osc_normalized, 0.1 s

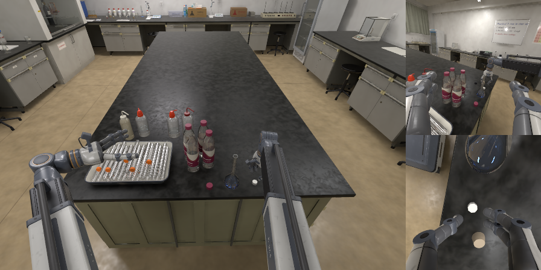R 678 -288 80, 5 1 -100, 94 33 5, 36, tips 0 -27 146, 12 25 147, -12 25 147. L 571 251 391, 48 -88 -7, -87 -48 7, 126, tips 0 75 145, 12 -74 147, -12 -74 147. Camera 47 -2 862, 77 -2 -64, -2 -100 0

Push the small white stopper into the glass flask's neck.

[0.005, -0.004, -0.021, -0.003, 0.028, 0.028, 0.43, 0.000, 0.000, 0.000, 0.000, 0.000, 0.000, 0.000, 0.000, 0.000, 0.000, 0.000, 0.000, 0.000, 0.000, 0.000, -1.00, 0.000, 0.000, 0.000, 0.000, 0.000, 0.000, 0.000, 0.000, 0.000]
